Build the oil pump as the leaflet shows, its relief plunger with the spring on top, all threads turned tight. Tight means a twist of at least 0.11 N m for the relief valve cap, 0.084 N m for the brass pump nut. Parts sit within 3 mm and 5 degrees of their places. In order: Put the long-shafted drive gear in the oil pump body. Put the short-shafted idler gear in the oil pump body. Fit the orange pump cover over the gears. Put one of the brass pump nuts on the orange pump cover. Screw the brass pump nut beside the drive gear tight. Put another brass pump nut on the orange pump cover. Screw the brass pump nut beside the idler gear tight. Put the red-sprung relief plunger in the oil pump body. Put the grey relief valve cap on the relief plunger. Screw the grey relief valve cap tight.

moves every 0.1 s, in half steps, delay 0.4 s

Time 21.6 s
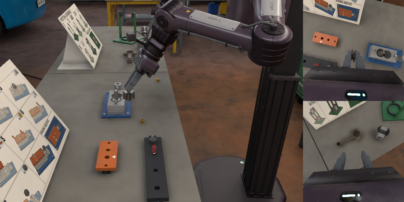C527 R499595655450584522539500592045e590527688 L478603477444582489482500598011e574552432

L468500595499524502500e434494538
L468518589501522503500e452510542
L479542561502514501500e478520529
L495564526502506501500e506524511
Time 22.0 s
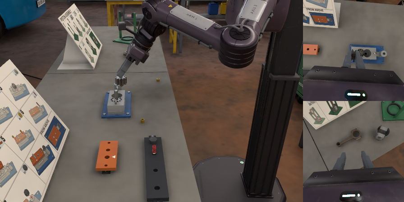C527 R499595655450584522540500592045e590527688 L470600499443582500500500600011e557557441

L503568503502502501500
L504558495
L502542495
L503530497
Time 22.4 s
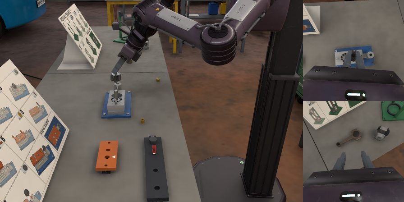C527 R499595656450584522540500592045e590527688 L464607516444582507514500599011e546558449

L503514497
L503504497
hold
hold
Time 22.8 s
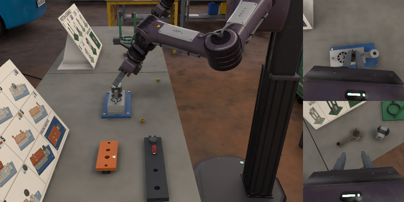C527 R499595655450584522540500592045e590527688 L464619516443582508514500599011e550562448

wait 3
L503498497
hold
hold
L502500501
L500504500500502500500
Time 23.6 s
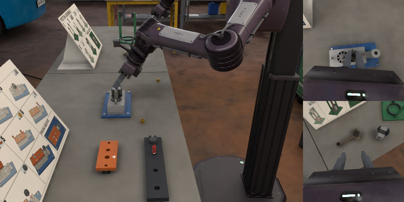C527 R499595655450584522539500592045e590527688 L464620516443582508514500599011e551562448

L501506498
L503504499
L503504499
L503502499
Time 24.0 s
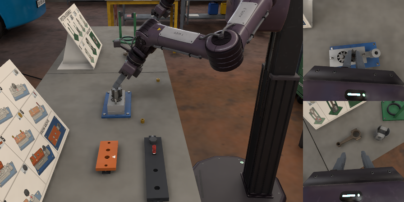C527 R499595655450584522539500592045e590527688 L464621516444582508514500599011e551562448

L503500499
hold
hold
L503502499
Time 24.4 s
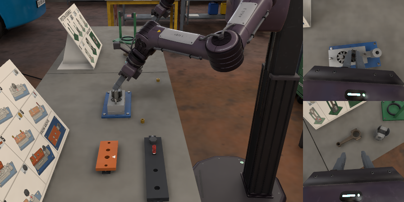C527 R499595655450584522539500592045e590527688 L464622515444582509515500599011e551562448

L503506499
L503508499
L503508499
L503506499
L503506499
